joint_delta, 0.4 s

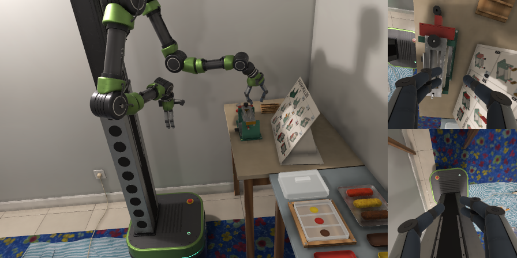R joints -64 -38 122 20 -51 147, 150 -21 960, -1 -3 -100, -1 -100 3, 28, tips 0 -23 146, 12 22 147, -12 22 147. L joints -16 11 84 -15 -56 -158, 604 113 980, 1 0 -100, 100 4 1, 39, tips 0 29 145, 12 -27 147, -12 -28 147. Torso joints 830. Base. Camera 372 -1308 1659, -7 86 -50, 99 2 -12

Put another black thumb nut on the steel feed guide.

R434513498444508582501t500500500i500500500m500500500 L516468549518495481499t500500500i500500500m500500500 B502494503
